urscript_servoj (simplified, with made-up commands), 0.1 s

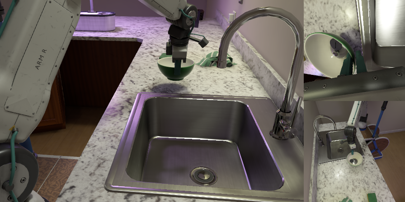R joints -58 28 88 13 50 47, 569 582 268, -2 29 -96, 6 -96 -29, 10. Camera 571 -387 610, -9 89 -44, 99 10 0
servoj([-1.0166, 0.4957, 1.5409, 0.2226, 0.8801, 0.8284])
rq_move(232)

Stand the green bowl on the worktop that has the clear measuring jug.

servoj([-1.0495, 0.5782, 1.4254, 0.2201, 0.8928, 0.8732])
rq_move(255)
